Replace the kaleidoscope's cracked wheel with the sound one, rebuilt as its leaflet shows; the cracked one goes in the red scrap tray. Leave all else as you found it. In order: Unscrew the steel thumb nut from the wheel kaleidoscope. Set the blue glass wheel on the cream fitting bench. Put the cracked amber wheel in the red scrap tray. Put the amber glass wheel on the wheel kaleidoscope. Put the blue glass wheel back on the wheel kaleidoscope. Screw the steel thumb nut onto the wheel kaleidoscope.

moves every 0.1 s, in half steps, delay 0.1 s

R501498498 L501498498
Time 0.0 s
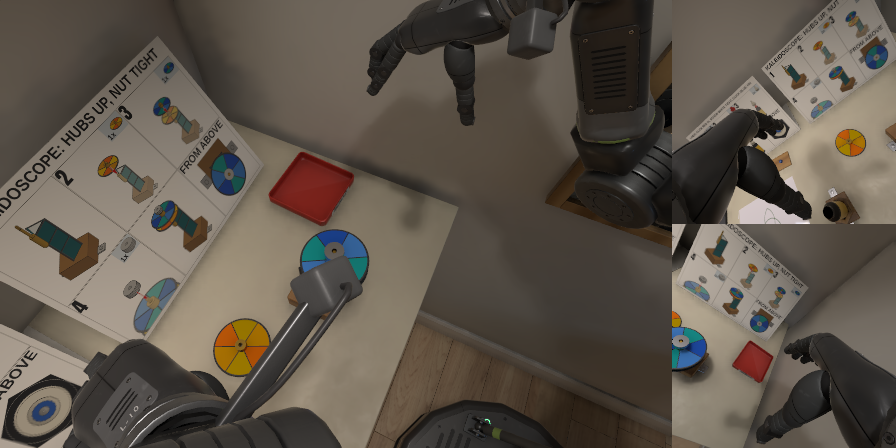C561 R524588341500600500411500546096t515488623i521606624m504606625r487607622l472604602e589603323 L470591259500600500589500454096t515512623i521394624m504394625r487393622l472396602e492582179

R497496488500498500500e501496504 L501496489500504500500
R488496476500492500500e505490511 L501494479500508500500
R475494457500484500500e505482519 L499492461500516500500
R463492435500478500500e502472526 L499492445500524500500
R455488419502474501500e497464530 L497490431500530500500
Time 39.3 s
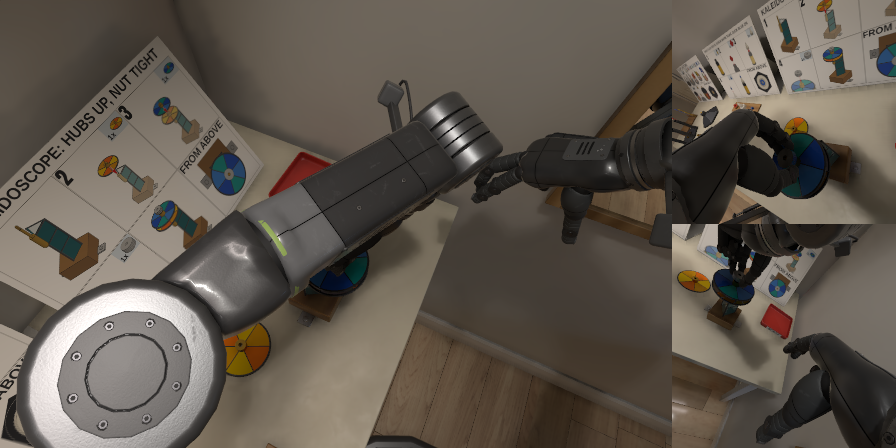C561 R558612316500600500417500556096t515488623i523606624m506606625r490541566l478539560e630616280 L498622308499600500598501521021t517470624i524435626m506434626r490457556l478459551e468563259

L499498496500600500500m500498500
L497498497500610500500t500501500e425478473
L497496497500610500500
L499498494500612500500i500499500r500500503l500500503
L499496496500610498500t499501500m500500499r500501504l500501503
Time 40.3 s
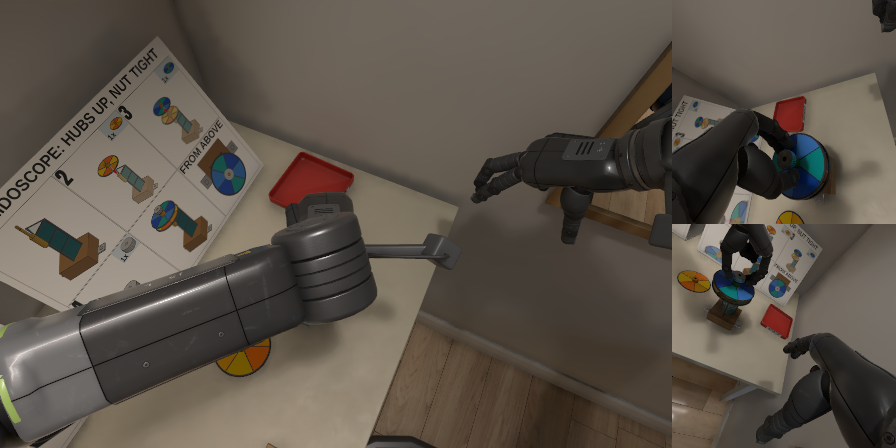C561 R558612316500600500417500556096t515488623i523606624m506606625r490541566l478539560e630616280 L498622307499600500488500401027t515474624i524432626m506432625r490458563l478460557e428564240

L496498501501586498500
L496498501500582498500r500501501l501500501
L496500499500582498500r500501501
L498498499500582498500r500501501e508540515
L498498499500588500500l500501501
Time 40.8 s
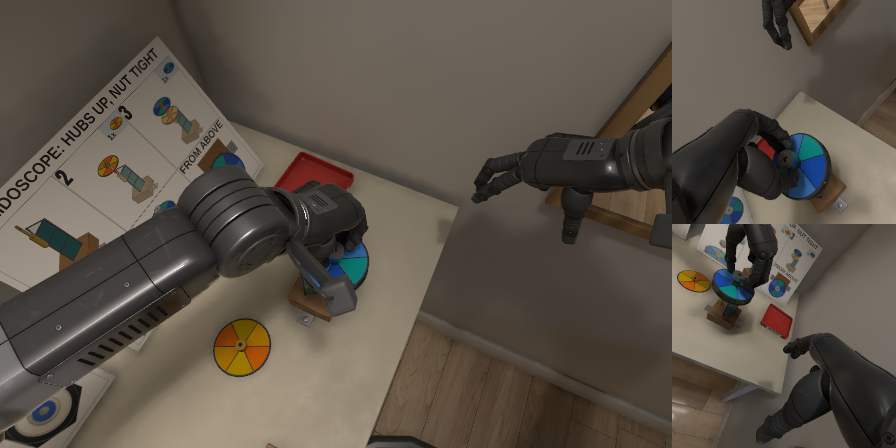C561 R558612316500600500417500556096t515488623i523606624m506606625r490541566l478539560e630616280 L498622308499600500423500436027t515474624i524432626m506432625r490460565l479460559e424573238

L500498498500594500500
L500498498500602500500e558534549
L500500498500606500500
L500498498500612500500
L500500498500612500500e613494563
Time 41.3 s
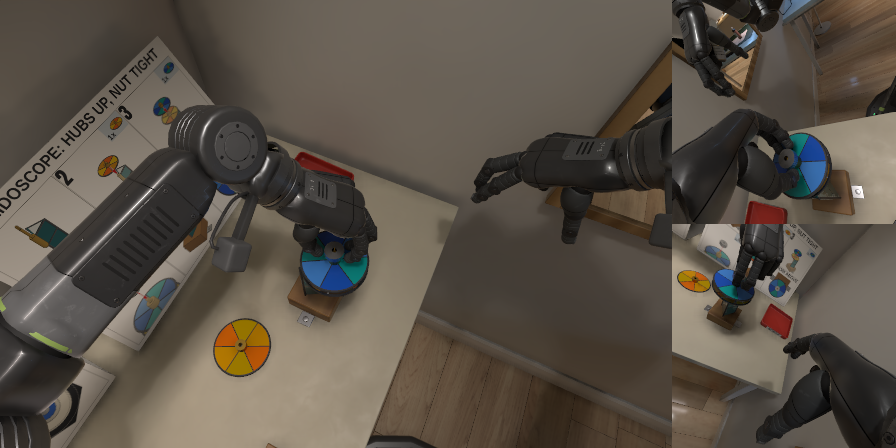C561 R558612316500600500417500556096t515488623i523606624m506606625r490541566l478539560e630616280 L498622308500600500402500519027t515474624i524432626m506432625r490460566l479461560e440581251

L500498498500602502500
L500496498500586502500e602476538
L499498496500560502500
L497496497501528504500
L495498497
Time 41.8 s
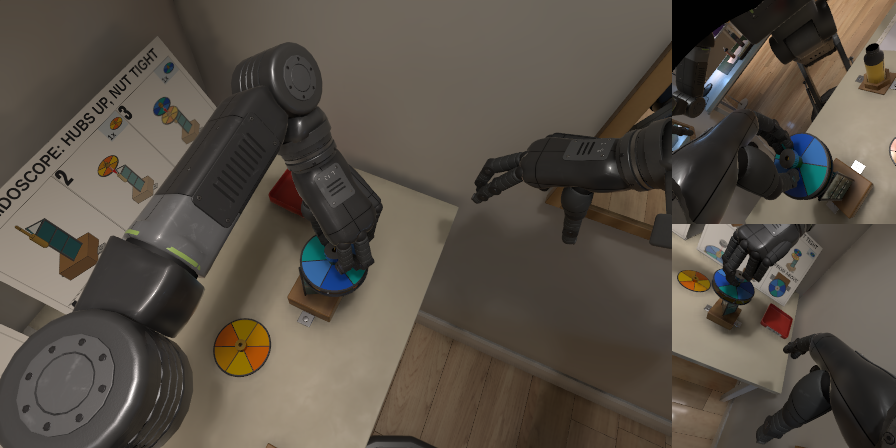C561 R558612316500600500417500556096t515488623i523606624m506606625r490541566l478539560e630616280 L498622308501600500440501580027t515474624i524432626m506432625r490460566l479461560e460577259

hold
hold
hold
L500498498500498500500t500498500i499505499m500503500
Lt500496500i499506499m500505500
L497498497500498500500i500505500
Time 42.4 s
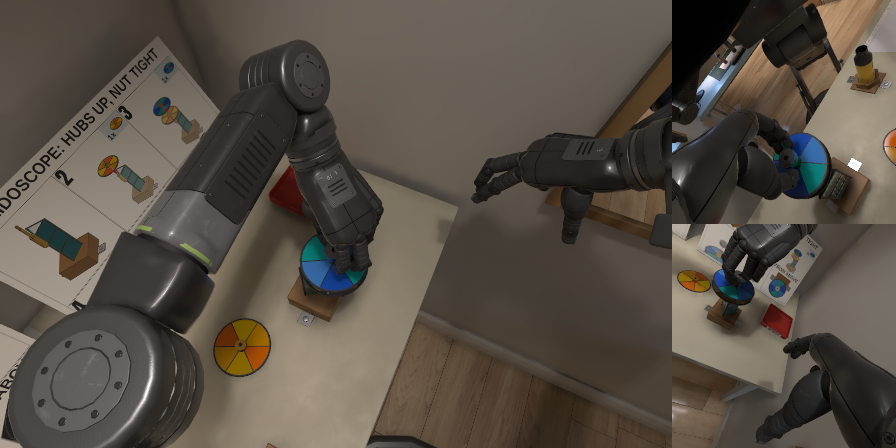C561 R558612316500600500417500556096t515488623i523606624m506606625r490541566l478539560e630616280 L498622308500600500441500580025t515473624i524434625m506433625r490460566l479461560e461577259

L497498497500496500500t500497500i500499500m500504500
L498498499500482500500t500501500i500501500m500501500e482494492
L498498499500464500500t501495499i499504499m500502499r500500499l500500499
L497498497500434500500t501491497i499507498m500504498r500500497l501500497
L497498497502406500500t501487496i499508497m500506497e394504454
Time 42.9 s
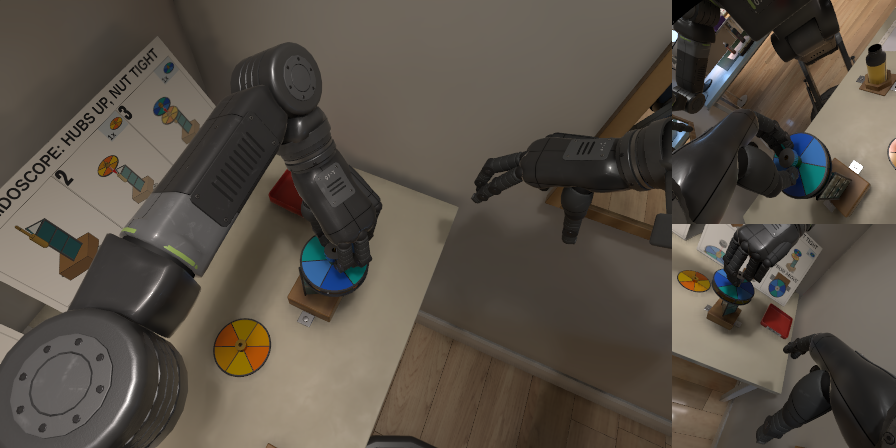C561 R558612316500600500417500556096t515488623i523606624m506606625r490541566l478539560e630616280 L498622308499600500427500568019t515470624i524435626m506436625r490460565l479461559e452577257

L497498495502390500500r500500497l501499497
L499496494501390498500i499508498m500506498r500500497l501500497e398488439
L499496496501392498500t503489497r500500497l500500498
L501496496501394498500r500500497l500500498e435458444
L501496496501404498500r500500497l500500498e460434456
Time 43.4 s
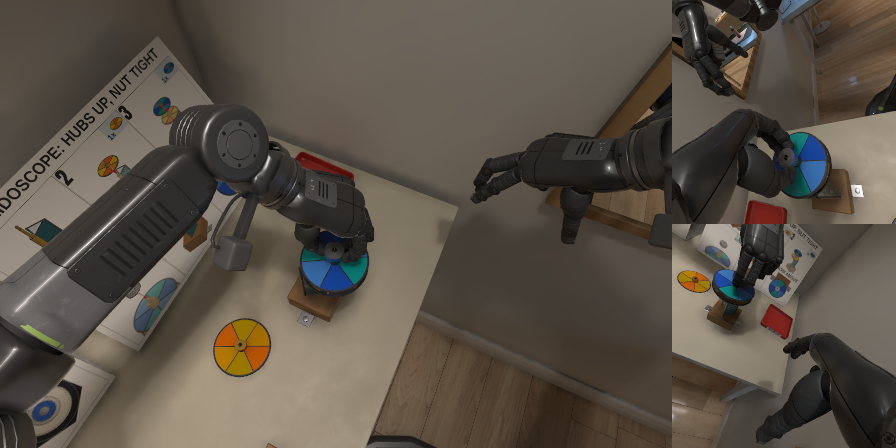C561 R558612316500600500417500556096t515488623i523606624m506606625r490541566l478539560e630616280 L498622308499600500402499480017t514469623i524436625m507438625r490460560l479461555e428572242

L501496496501414498500
L501496496502420500500t503488497r500499498l500499498
L503496495502426500500e517420487
L503498495502428500500
L503498495500430500500t504487496i498506498m499505498r499499499l500499499e528452503
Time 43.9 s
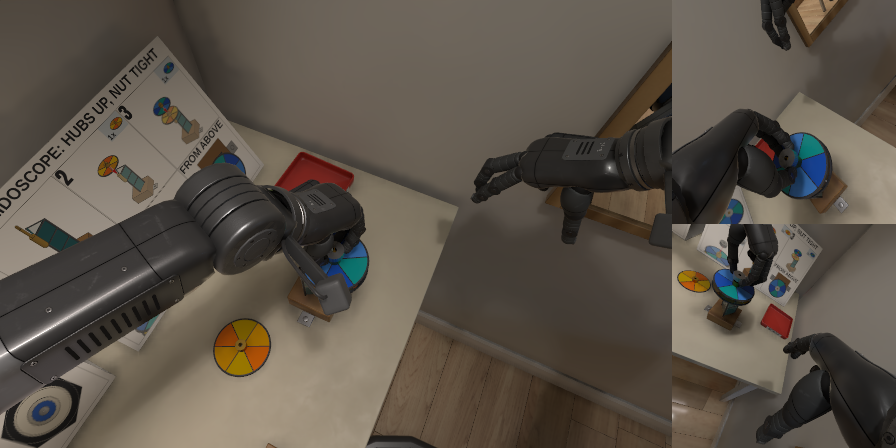C561 R558612316500600500417500556096t515488623i523606624m506606625r490541566l478539560e630616280 L498622308499600500441500419017t514470624i524437625m507438625r491459557l479460552e429552236

L503498495500424500500e518498516
L503498497502416500500e523514527
L504498499502404500500i499507498r500498499l500499499
L504496499500396500500
L504496499500390502500e586482548
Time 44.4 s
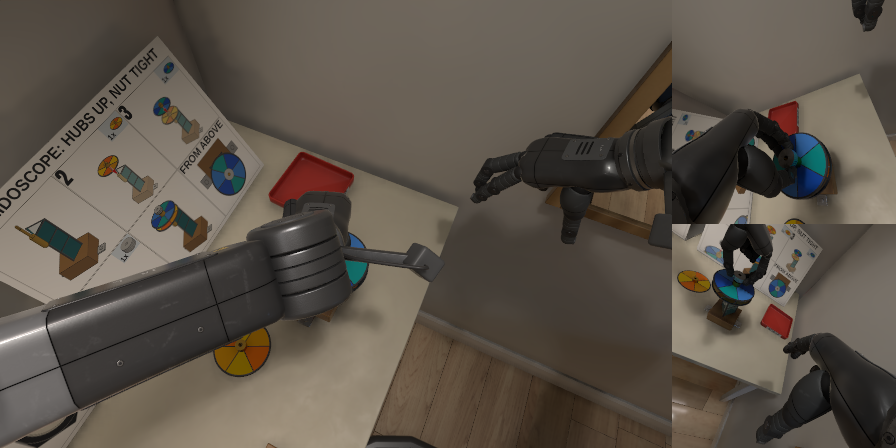C561 R558612316500600500417500556096t515488623i523606624m506606625r490541566l478539560e630616280 L498622308500600500512499401017t514469624i524436625m506438625r490458556l478458551e438551243

L504498501500388502500
L504496501500388502500e598500548
L502496501502388501500
L502496501502390501500e574560548
Re500502500 L502496501500390500500e557596546
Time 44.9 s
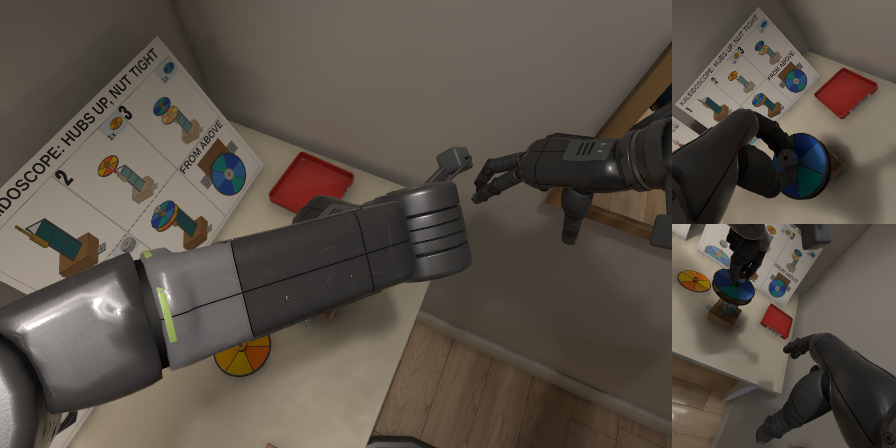C561 R558612316500600500417500556096t515488623i523606624m506606625r490541566l478539560e630616280 L498622308500600501590500456017t513470623i524437625m506438625r490457556l478458550e459554255

L500498502500394500500
L500498502500410500500e563528521
L502496501500434502500t506487497e553494507
L500496500500466500500
hold
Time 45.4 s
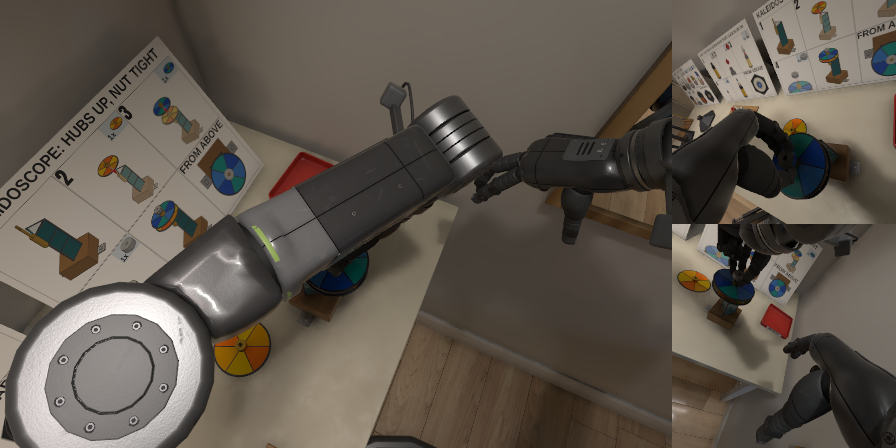C561 R558612316500600500417500556096t515488623i523606624m506606625r490541566l478539560e630616280 L499622308500600500595500531017t514469623i524436625m506437625r490457556l478458550e471563259

hold
hold
L498498499
hold
hold
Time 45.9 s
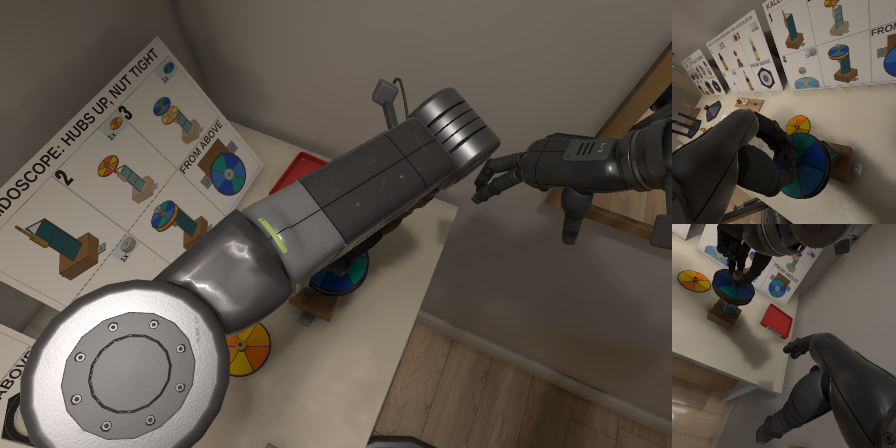C561 R558612316500600500417500556096t515488623i523606624m506606625r490541566l478539560e630616280 L498622308500600500595500532017t515469624i524436625m506438625r490457556l478458550e470563259

hold
L500498500t503492498i499505499m500503499
L500498502500504500500t501498500i500501500m500501500
L500498502500518500500t500501500i500499500m500499500
L498498500500536500500t500502500i500499500m500499500e481504499
L498498499500566500500t500502500i500498500m500498500
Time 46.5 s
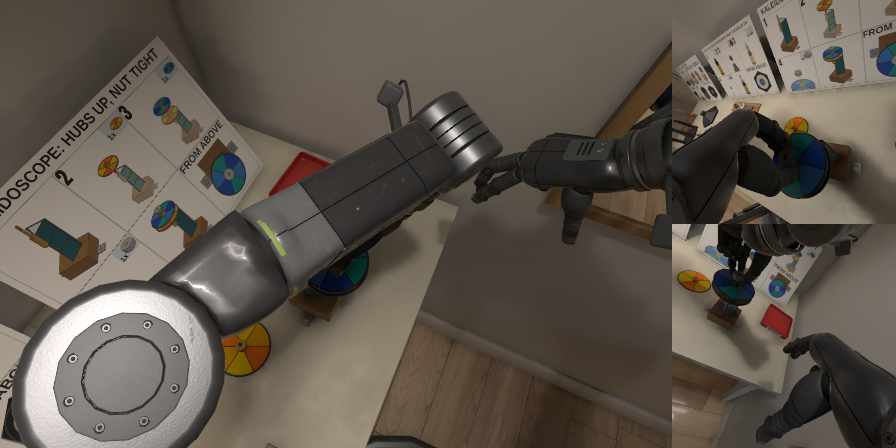C561 R558612316500600500417500556096t515488623i523606624m506606625r490541566l478539560e630616280 L498622308500600500598500520021t514470624i524434626m506435625r490457556l478458550e468563259

Re500502498 L500498498500594500500t500502500e436500485
L499496496502610500500e426480475
L499498494500612500500m500500499
L499498494500610500500
L499498496500610500500
